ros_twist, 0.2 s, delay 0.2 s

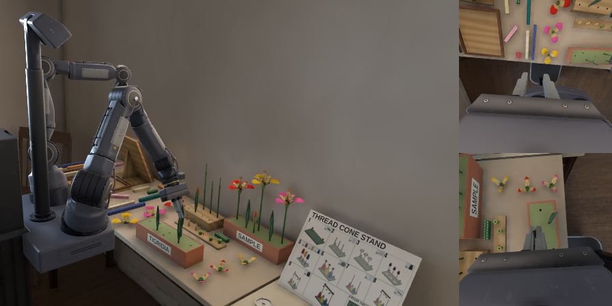R 418 -247 164, 3 -55 -84, -100 -5 0, 2. L 403 188 436, -1 0 -100, 0 -100 0, 32. Base. Camera -552 -1445 925, 68 67 -30, 72 -69 8

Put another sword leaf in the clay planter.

right_twist: {linear: {x: 0.002, y: 0.001, z: -0.060}, angular: {x: -0.02, y: 0.02, z: 0.00}}
right_gripper: {position: 0.016}
left_twist: {linear: {x: 0.001, y: 0.000, z: -0.002}, angular: {x: 0.00, y: 0.00, z: 0.00}}
left_gripper: {position: 0.032}
cmd_vel: {linear: {x: 0.000, y: 0.000}, angular: {z: 0.00}}
